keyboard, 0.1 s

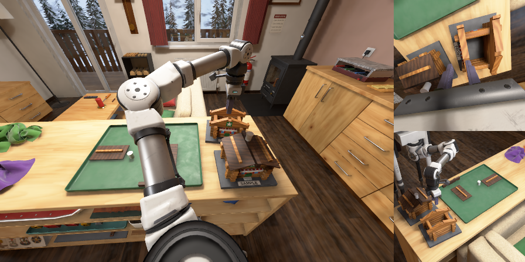R 144 321 507, -1 100 -1, 10 1 100, 30. Base. Camera 530, 0 67 74, 100 0 0

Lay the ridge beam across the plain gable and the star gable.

> a19 f7 s16 x3
